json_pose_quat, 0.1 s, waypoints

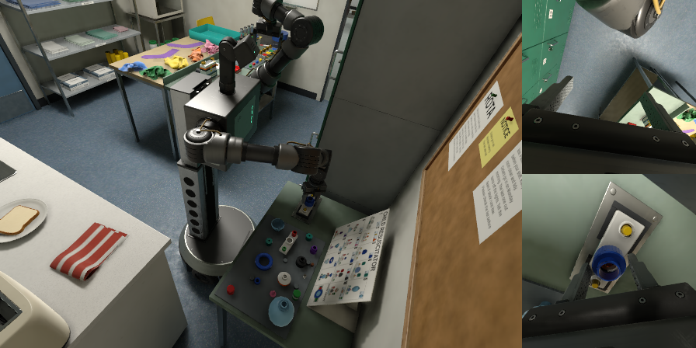R 498 42 802, 0 -1 -100, 84 55 0, 60. L 75 380 1361, -6 14 -99, -99 -12 4, 110. Base. Camera 484 -893 1807, -19 69 -69, 93 35 9
{"right": {"position": [0.498, 0.042, 0.802], "rotation": [0.003, 0.476, 0.879, -0.002], "gripper": 0.060}, "left": {"position": [0.075, 0.380, 1.361], "rotation": [0.035, -0.744, 0.664, 0.070], "gripper": 0.110}, "base": [0.000, 0.000, 0.000]}

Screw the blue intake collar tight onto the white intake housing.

{"right": {"rotation": [0.002, 0.234, 0.972, -0.001]}, "left": {"rotation": [0.034, -0.739, 0.669, 0.073]}, "base": [0.000, 0.000, 0.001]}
